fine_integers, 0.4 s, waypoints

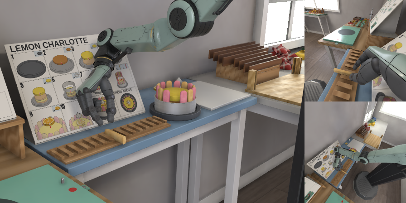R 424 -348 60, -24 43 -87, 90 43 -4, 7, tips 20 37 149, 21 74 150, 8 53 90, -13 49 79. Base. Camera 590 749 486, -26 -91 -32, -96 27 2
42426,-34844,5984,-14425,-22515,-3314,703,1950,3747,14893,2116,7426,15015,831,5294,8989,-1328,4857,7930,0,0,0

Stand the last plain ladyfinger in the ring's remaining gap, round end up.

41889,-33708,3369,-14472,-22492,-3310,694,1947,3682,14892,2068,7398,15012,829,5299,8943,-1330,4856,7939,17,5,0
